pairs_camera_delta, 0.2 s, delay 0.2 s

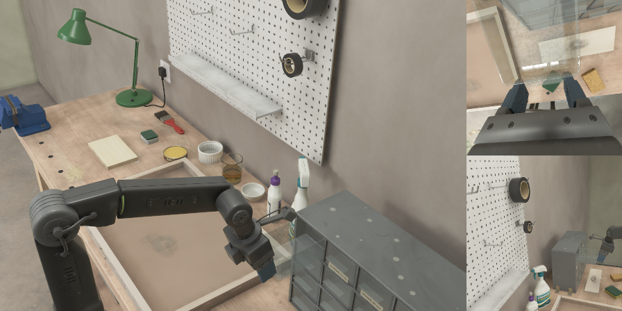R 51 230 1094, 27 70 66, 55 45 -70, 63. Camera 1046, 0 -84 -54

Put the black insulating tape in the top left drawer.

position x=-4 y=-37 z=-25 rotation rx=+2.0 ry=+1.6 rz=-2.6 grip=+3
